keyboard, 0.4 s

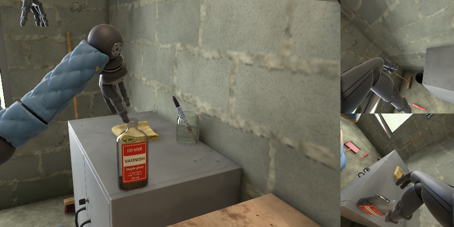R -128 220 738, 32 94 13, -38 0 92, 80, tips 17 -2 123, 28 94 124, 6 95 125, -17 95 121. L -552 -3 1227, 0 100 0, -30 0 -95, 96, tips 17 13 122, 29 -106 123, 6 -107 125, -18 -107 121. Camera 448, 1 29 96, 100 -2 0

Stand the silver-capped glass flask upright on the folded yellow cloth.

R> d16 f47 w1
